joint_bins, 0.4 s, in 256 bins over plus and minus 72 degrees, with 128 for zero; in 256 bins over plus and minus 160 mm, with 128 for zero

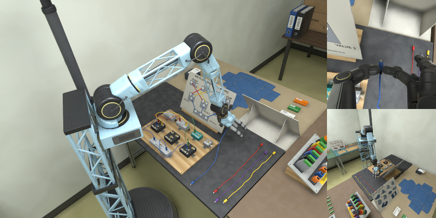R joints -1 67 0 100 -22 -13 84, 794 48 148, 41 10 -90, 47 -87 12, 5, tips 0 -16 158, 30 96 176, 0 12 161, -30 97 176. Torso joints 845. Camera 99 -960 1393, 17 74 -66, 94 -32 -11

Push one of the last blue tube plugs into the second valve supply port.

118 120 131 129 127 175 136 0 128 128 128 128 128 128 128 128 128 128 128 128 128
